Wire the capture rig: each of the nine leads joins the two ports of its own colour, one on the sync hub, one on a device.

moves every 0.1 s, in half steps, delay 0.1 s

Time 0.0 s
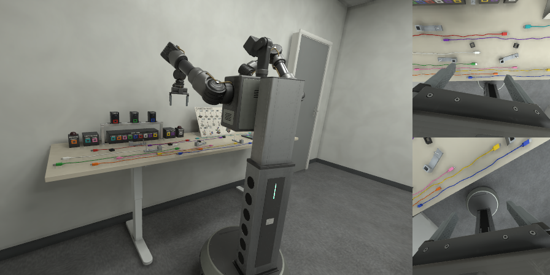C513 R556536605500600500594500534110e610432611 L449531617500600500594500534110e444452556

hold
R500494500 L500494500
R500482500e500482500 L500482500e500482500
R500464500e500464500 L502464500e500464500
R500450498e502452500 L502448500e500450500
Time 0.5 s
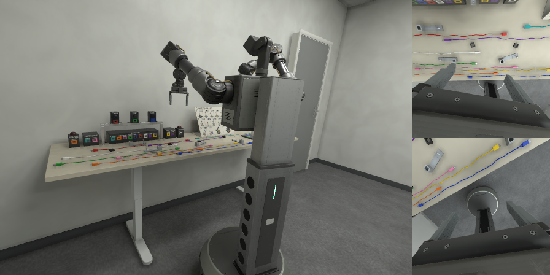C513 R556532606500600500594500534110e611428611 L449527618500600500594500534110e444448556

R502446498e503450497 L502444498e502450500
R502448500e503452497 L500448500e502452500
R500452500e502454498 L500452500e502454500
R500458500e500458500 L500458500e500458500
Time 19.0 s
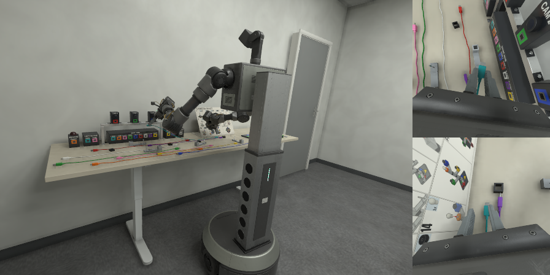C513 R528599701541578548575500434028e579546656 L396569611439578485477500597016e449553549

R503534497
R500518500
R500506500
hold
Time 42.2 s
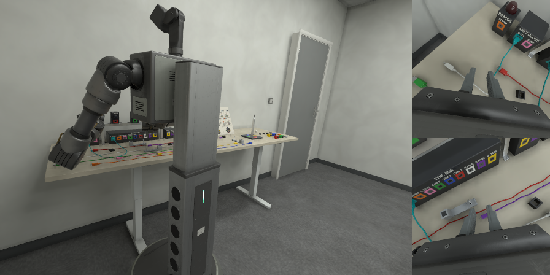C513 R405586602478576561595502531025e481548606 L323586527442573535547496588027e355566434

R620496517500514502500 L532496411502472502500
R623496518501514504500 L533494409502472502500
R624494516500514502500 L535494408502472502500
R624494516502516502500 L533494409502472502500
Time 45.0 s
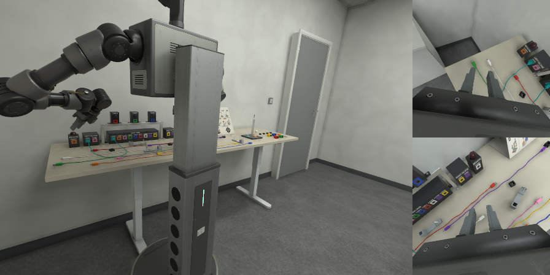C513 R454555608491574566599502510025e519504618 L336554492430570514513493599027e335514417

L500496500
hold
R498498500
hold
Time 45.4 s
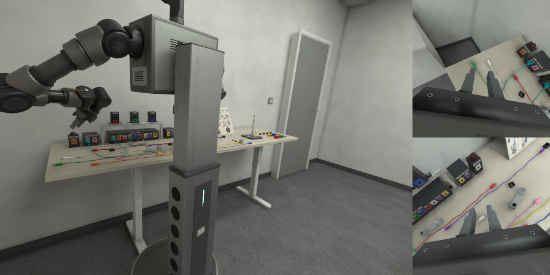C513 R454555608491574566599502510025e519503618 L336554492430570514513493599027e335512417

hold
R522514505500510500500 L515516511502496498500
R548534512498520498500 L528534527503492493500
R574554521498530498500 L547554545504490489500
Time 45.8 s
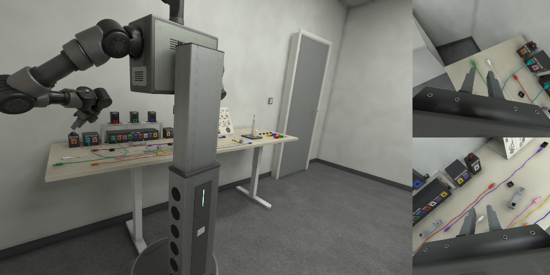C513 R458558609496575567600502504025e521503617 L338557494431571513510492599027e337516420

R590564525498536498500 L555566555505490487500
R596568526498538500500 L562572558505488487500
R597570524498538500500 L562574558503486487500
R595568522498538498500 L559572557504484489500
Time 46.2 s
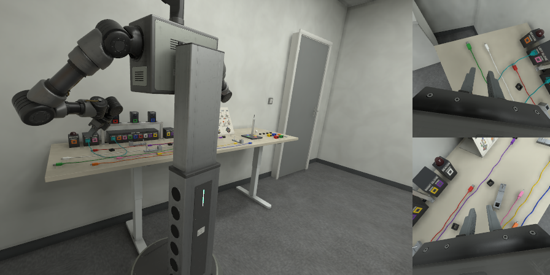C513 R476571615513576564598502478025e532504614 L350571505437577509500489599027e344528434

R593568523498540498500e537518473 L559572557502482489500
R595566524498540500500e536524468 L561570556502482489500
R595564524498540500500 L564566560500482490500
R597562524496538501500 L565560562500482492500
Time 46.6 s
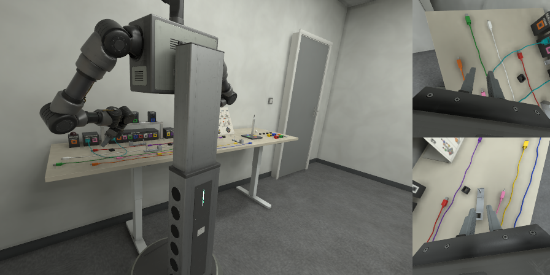C513 R496585620530577557588501452025e540509607 L362586517442581502487488598027e356538449

R593556521496536501500e544558429 L565554562500482492500
R580542519498530500500e541552427 L556542549503486493500
R562530513500524500500e533542437 L541528536503490495500
R535514509e520524461 L521512520
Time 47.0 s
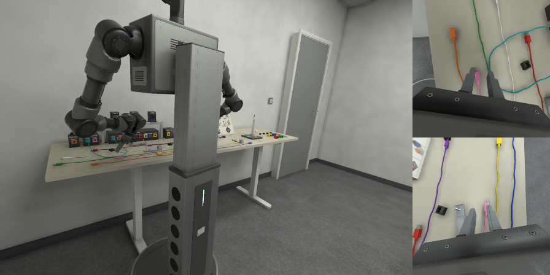C513 R512594624541578547575500434025e548520593 L373595528445583496476488596027e367543461

R511506502500506500500e508510480
Re503500495 L500500500
R498500500 L498502498500500498500
L500500500
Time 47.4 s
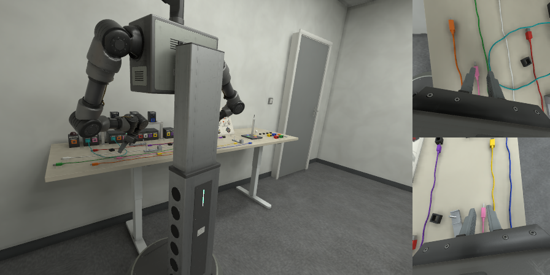C513 R514595624543578546573500432025e549522590 L374596529446584496475488596027e368543462

hold
R500500498
hold
hold
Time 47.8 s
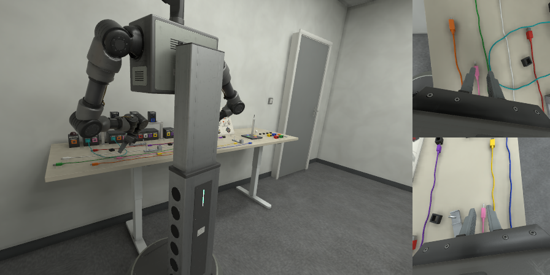C513 R514595624543578546573500432025e549521590 L374595529446584496475489596027e368543462

R498514498e499514484 L498514498493500506500
R498530498502502498500e497530468 L499528496486500509500
R497540497e496540456 L499538494482502512500
R498540498500504500500e492538453 L499538494482502512500
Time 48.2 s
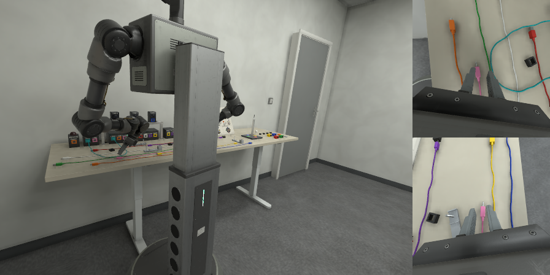C513 R514600624544577546572500431025e549526585 L374600528442581490476495597027e370543466

R499530496 L497530495488502509500
R500518498 L500518498
R500508500 L500508498
hold
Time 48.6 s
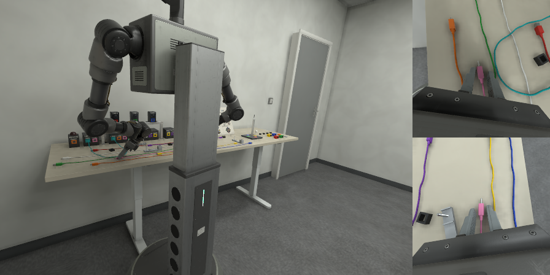C513 R513605623544578545572500430025e548531579 L374605528438577486477499597027e373543469

hold
R500498498500500500475 L500500500500500500473
hold
hold
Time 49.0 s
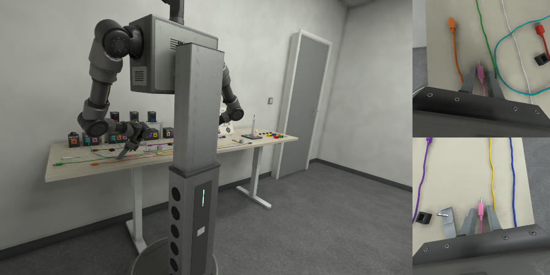C513 R513604623544578545572500430021e548531579 L374605528438578486477499597020e373543469

R500500500
hold
hold
R498496500 L500496500
R496474501500496500500 L503474503503506497500
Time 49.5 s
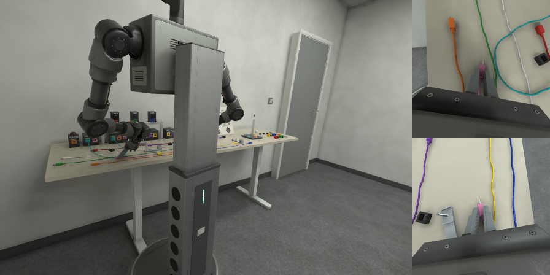C513 R513604623544578545572500430011e548531579 L374605528438578486477499597011e372543469

R494450499500492500500 L504450507509514494500
R491432498500486500500 L502434508512522491500
R487428495500480500500 L499430506514530491500
R477426489500472500500 L497430503513536495500
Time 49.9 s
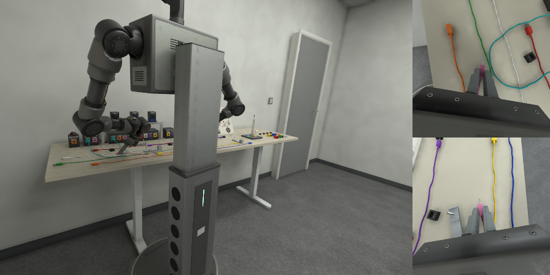C513 R512594623541577548576500436011e551518592 L375595529441581498488494599011e365541463

R465430481500464500500 L494432501508538498500
R447436471498460500500 L490438500502534502500
R430442460498460500500 L485442499499532504500
R413454449498466500500 L483454496497526507500
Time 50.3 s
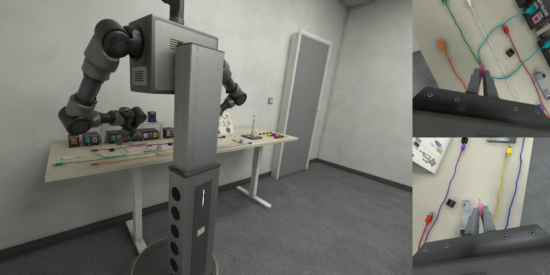C513 R504581619528577557590500456011e552503603 L373581529444581516513489599011e357538457

R402466444498470502500 L478466495496520509500
R394476437498472502500 L476474493493514508500
R395478439498472502500 L476478493492514508500
R395478439497472505500 L478478493493514506500
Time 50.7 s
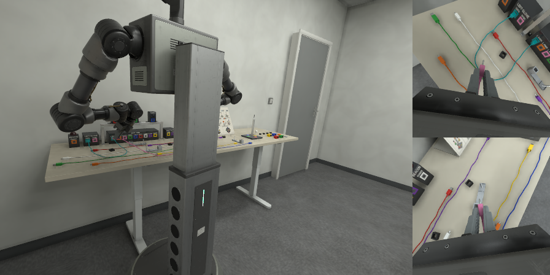C513 R484574607514578561597501477011e540509607 L369574528443579521527494596011e353535454

R395480441495472507500e423544503 L478478493495516505500
R395480439496470509500 L478478495497516503500
R392480438496468509500 L478478495497518503500
R392478438494466511500 L478478495498518502500
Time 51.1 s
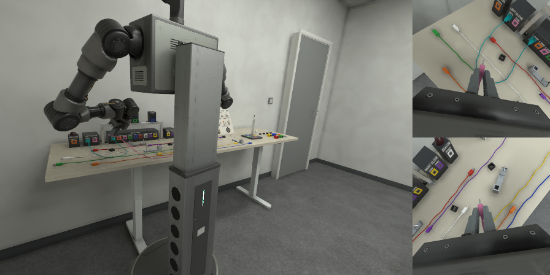C513 R463570595498580560600505497011e525518606 L365570527443578525538498593011e350533449

R395478439494468511500 L476478495498518502500
R391478444496468511500e418530491 L476478501498520502500
R391480452498470509500e413526488 L473478506498520502500
R388480465501474506500 L467480517500520500500
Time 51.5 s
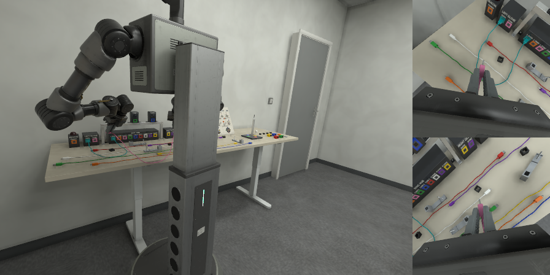C513 R441565583479581555597512519011e508525604 L360565526445578532550500586011e348532443

R384482476504478501500 L459482529500520500500
R382482493507482496500 L452482543500520500500
R387484508508486492500 L446482553500518502500
R389486524508490490500 L442484562502518502500
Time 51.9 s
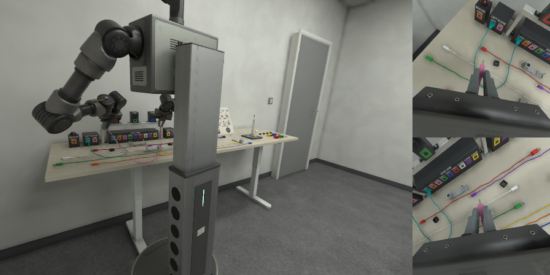C513 R417562579472579554594511533011e490530598 L351561533451578538562500579011e356538441

R391488534508490490500 L440488571502518502500
R390498540507490492500 L437498575500516502500
R394508542507488494500 L435508576500514502500
R396526539505486495500 L435526576500514502500
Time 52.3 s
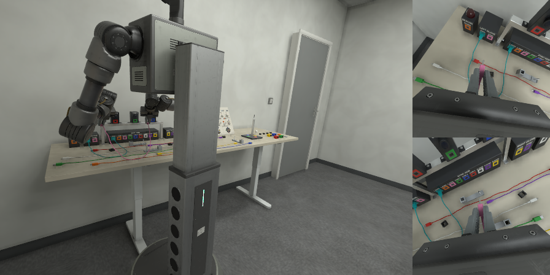C513 R395561585473578556592503540011e475532591 L338560547455578544571500571011e375548454

R401540536503486497500 L442546570500516500500
R410558528502486500500 L448562563500516500500
R417570522500486500500 L455574557500514500500
R430582515500486500500 L460584552500512502500
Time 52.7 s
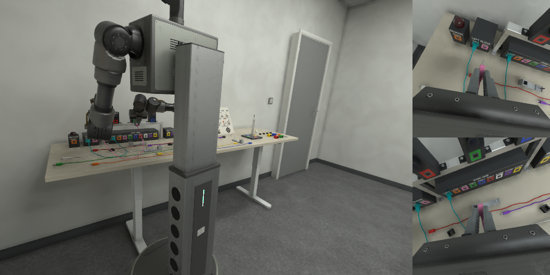C513 R375570592470578555587499549011e465533583 L326570560461578549578500563011e383548468

R439586511500486500500 L465590545500510502500
R455576508500490502500 L473578535502508500500
R466560505498492502500 L481560527502508500500
R484534503 L491532516
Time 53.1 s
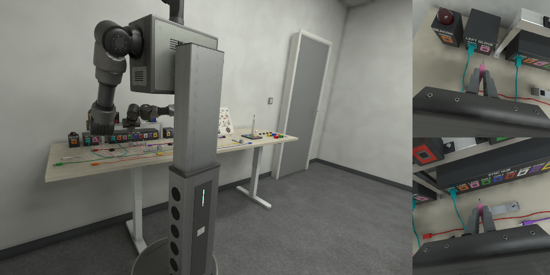C513 R363585594465578553583499556011e458533576 L319587568463577551581500558011e379545474

R496514501500498500500 L499510506500502500500
hold
hold
hold
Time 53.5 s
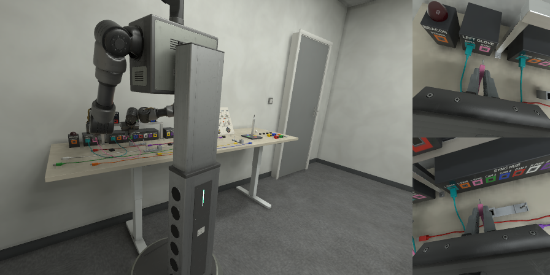C513 R362588594464578552582500557011e457533576 L319589569464577552582500557011e379544474

hold
hold
L500500502
hold
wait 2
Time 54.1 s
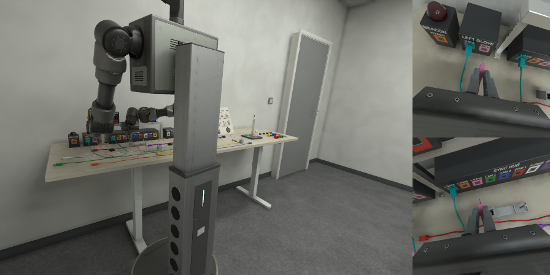C513 R362588594465578552582499557011e458533576 L319590570464577552582500557011e379544475

R500504502 L500504500
R500516502e502518500 L500516500e500516502
R502530500e502532500 L500530500e500532502
R502536500e502538502 L500534500e500538500
R498524500e500524502 L500522500e500526500
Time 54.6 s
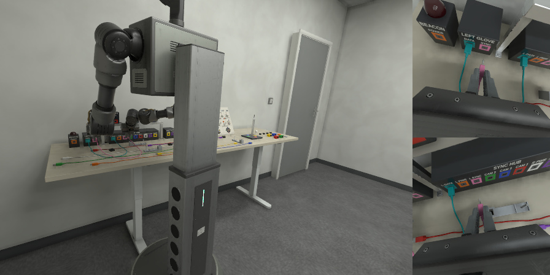C513 R362592594465578552582499557011e458538576 L319594570464577552582500557011e379549475

L500510500
R500498498
hold
R502500500
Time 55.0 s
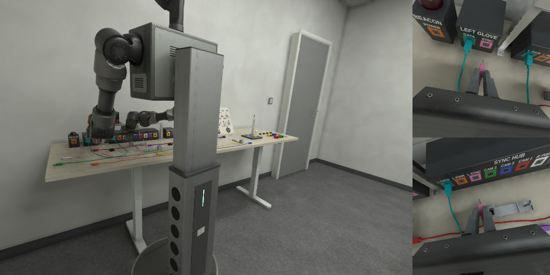C513 R362594594465578552582499557011e457539576 L319596570464577552582500557011e379550475

hold
R498502502
R489498517
R477496536500500502500
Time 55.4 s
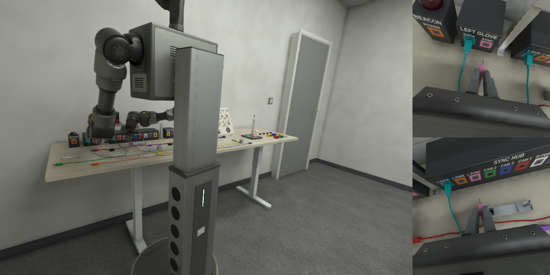C513 R362595595465578552582499557011e457539576 L319596570464577552582500557011e379550475

R469500548
R467504546 L498500502
R475508536 L489500515
R483510524 L478502529
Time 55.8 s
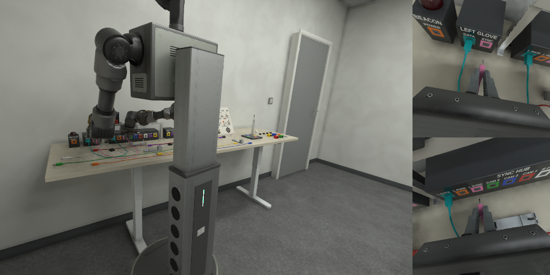C513 R356595604464577552582500557011e451535575 L318596570464577552582500557011e378549476

R489506515 L474502539
R492502512 L476500538
R492500512 L480498531
R489500515 L485498524
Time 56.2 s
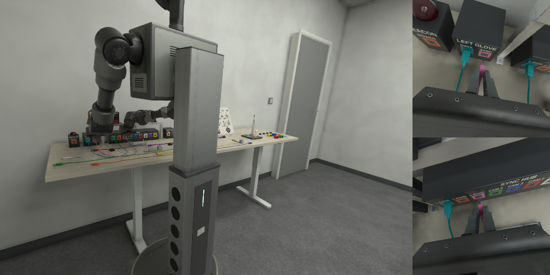C513 R353596607464577552582500557011e448534574 L313596577464577552582500557011e373544484

R488500519 L486500519
R483498526 L486500519
R482502529 L483500524
R482502529 L481500525
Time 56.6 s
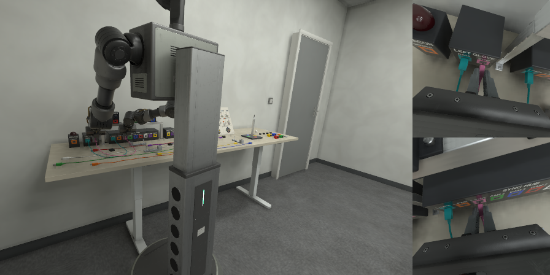C513 R352596609465578552582500557011e444531573 L311596580465578552582500557011e371540488

R484502530 L483500526
R487502523503500503500
R496502511 L496500509
R502502502 L502500498
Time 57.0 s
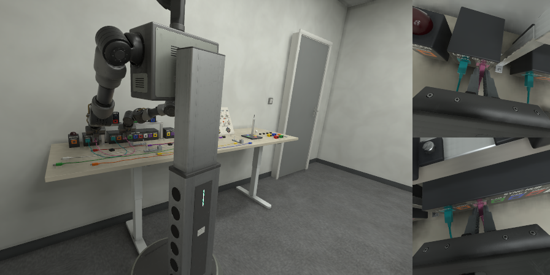C513 R351596610465578551582500557011e444530573 L311596581465579551582500557011e371539490

R506502499 L505500495
R506502499
R504502499 L503500497500500500500
hold
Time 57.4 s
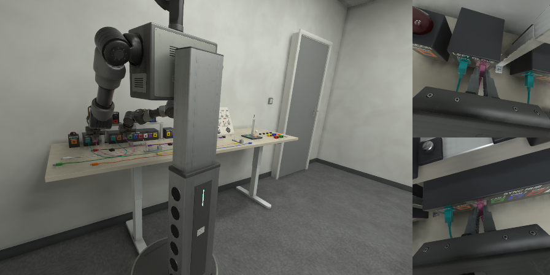C513 R351596610463577552582501557011e446532574 L311596581464577552582500557011e371541488

hold
R504502499500500500514 L503500497500500500514
hold
hold
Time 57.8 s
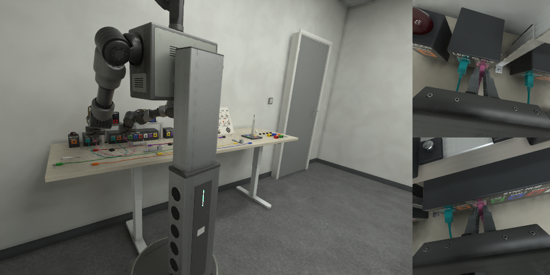C513 R351596610463577552582500557022e446532574 L311597581464577552582500557016e372541487

R500498498
R505490493 L501494496
R517472482500502498500 L507482486
R544464476500508498500 L516470472500498500500
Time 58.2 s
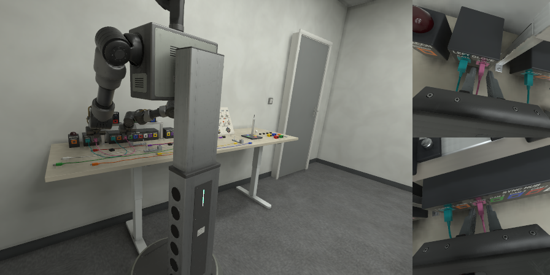C513 R352595609463577552582500557025e448533575 L311596580464577552582500557025e372542486

R579468477500516500500 L529466453500490498500
R607482483498524500500 L534472439500482498500
R621492490498530500500 L537484435500474498500
R622498494498532500500 L536496433500470498500
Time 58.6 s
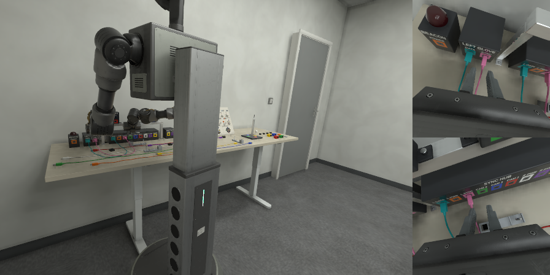C513 R368589605470578555588501547025e464540581 L317590570461578549577499564025e379550475

R622502494498532500500 L534500431500470498500
R622502494498532500500 L534500431500470498503
R623500493500534498500 L536498431500470498500
R623500493500534498503 L536498431500470498500
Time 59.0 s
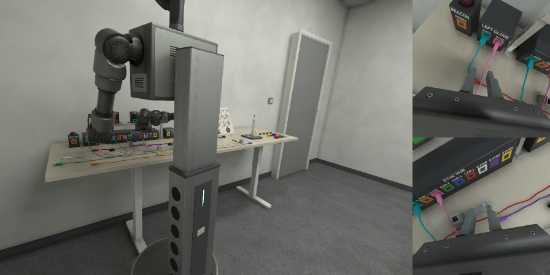C513 R393589603482578559596502527025e479540589 L324589557453579540562498578025e380554463

R622500494498532500500e568486540 L536500431500470498500
R622500494498532500500e571488536 L534500431500468498500
R623500493498532500500e568484532 L536500431500468498500
R618500495498532500500e564482529 L534500433500470498500
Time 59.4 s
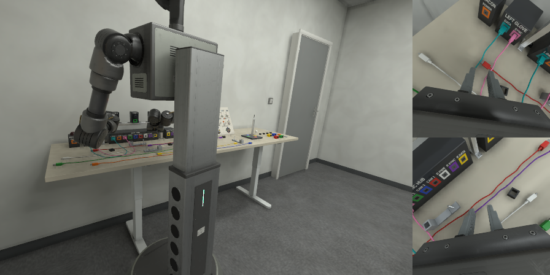C513 R417589602495579561600503505028e493537597 L332589543446579529544497590028e369551454

R609500494498528502500e562482523 L531500438500474498500
R603500494498526502500 L528500441500474498500e381414518
R605500493497526503500 L528500439500472498500e390408522
R613500492497528503500 L528500430500470498500e411414524
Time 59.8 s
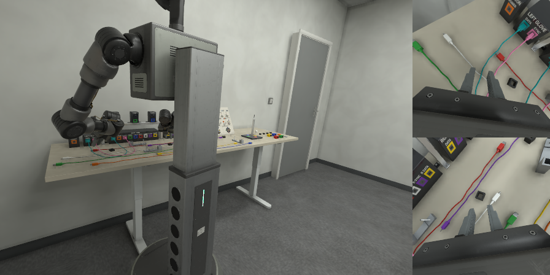C513 R439589600505580560599504486028e506534602 L339589530443580520527496596028e347536456

R619500490497530505500 L533502427500468498500e440430525
R623500490497530505500 L533504427500468498500
R621504490497530505500 L532508432500468500500
R618510488497530503500 L533514434500470500500
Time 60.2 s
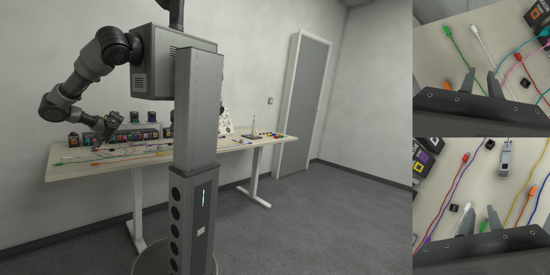C513 R463589598514582556594507466028e523528604 L346590516441580507506495600028e337525461

R614518489499532496500 L533518437502470500500e500502490
R612526490500536492500 L532522440502472498500e505514478
R594528492501530494500 L524520452502478498500e509518476
R570524493501522496500 L517516468500484500500e508516480
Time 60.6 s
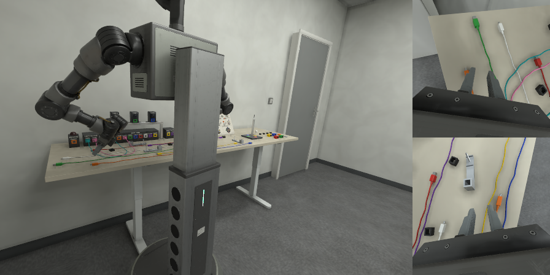C513 R486593596528582551584505445028e535525602 L353594503441581497486494599028e338526458

R540516497501512496500 L508510482500490500500
R514508499500506498500 L503504493
hold
hold
